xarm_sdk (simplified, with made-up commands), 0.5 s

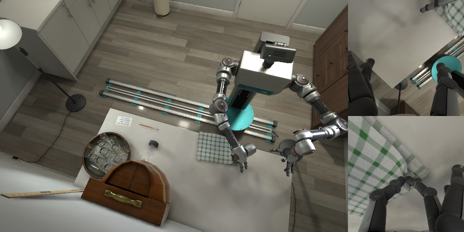R 682 -14 803, 15 -10 -98, 54 84 0, 0, tips 0 -10 146, 23 93 137, 0 6 148, -23 89 139. L 628 235 945, 19 -18 -96, -71 -71 0, 126, tips 0 76 145, 23 -103 129, 0 -74 147, -23 -102 129. Base. Camera 1069 -324 2272, -37 -15 -92, -31 95 -3
right.set_servo_cartesian([681.7, -14.4, 802.9, 180.0, 10.1, 147.0])
right.set_gripper_position(0)
right.move_thumb(0.0, -10.3, 146.0)
right.move_index(23.0, 92.9, 137.1)
right.move_middle(0.0, 6.2, 148.2)
right.move_ring(-23.0, 89.1, 139.0)
left.set_servo_cartesian([627.9, 235.2, 945.4, -179.7, -15.2, -45.2])
left.set_gripper_position(850)
left.move_thumb(0.0, 75.6, 145.0)
left.move_index(23.0, -102.5, 129.3)
left.move_middle(0.0, -74.0, 146.6)
left.move_ring(-23.0, -102.4, 129.4)
base.move(0.0, 0.0, 0.0)

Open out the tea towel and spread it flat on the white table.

right.set_servo_cartesian([678.3, -20.5, 821.7, 180.0, 10.1, 147.0])
right.set_gripper_position(2)
right.move_thumb(0.0, 18.6, 128.3)
right.move_index(23.0, 79.6, 144.6)
right.move_middle(0.0, -36.5, 116.4)
right.move_ring(-23.0, 77.6, 145.2)
left.set_servo_cartesian([628.1, 235.1, 945.4, -179.7, -15.2, -45.2])
left.move_thumb(0.0, 75.7, 144.9)
left.move_ring(-23.0, -102.3, 128.6)
base.move(0.0, 0.2, 0.0)
